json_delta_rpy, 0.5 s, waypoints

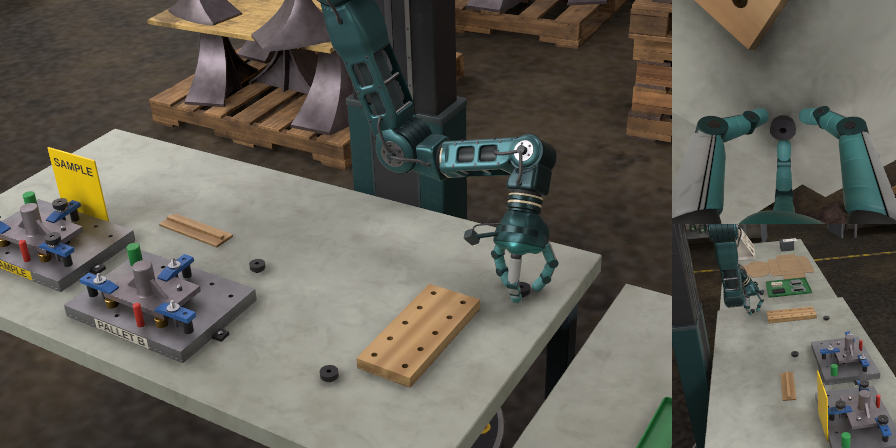R 145 392 18, 0 -1 -100, -98 -21 1, 43, tips 0 -30 152, 26 15 153, -26 15 153. Base. Camera 1514 1020 1080, -68 -51 -52, -56 82 -8

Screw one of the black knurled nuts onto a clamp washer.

{"arm": {"position": {"x": 0.1, "y": -0.1, "z": 0.4}, "rotation": {"roll": 0.1, "pitch": 0.0, "yaw": 0.0}, "grip": 0.20, "thumb": {"thumb_x": 0.0, "thumb_y": 7.3, "thumb_z": -1.9}, "index": {"index_x": -8.7, "index_y": -4.8, "index_z": -2.4}, "middle": {"middle_x": 8.7, "middle_y": -4.7, "middle_z": -2.4}}}
